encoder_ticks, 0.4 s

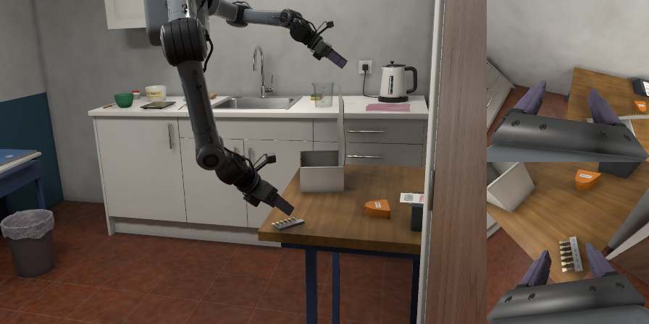R joints 14 72 -97 92 33 4 -121, 287 -389 65, 63 37 -68, 50 -87 0, 68. L joints 64 66 -76 115 -33 -34 -80, 594 257 399, 76 -20 -62, -25 -97 0, 81. Torso joints 677. Base. Camera 194 -1681 572, 0 96 -28, 100 -1 -5
2208,2863,950,3095,2427,2089,666,68,2775,2797,1187,3357,1674,1664,1137,81,677,0,0,2048

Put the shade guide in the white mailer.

2216,2776,964,2994,2404,2099,680,68,2775,2797,1187,3357,1674,1664,1138,81,677,0,0,2048
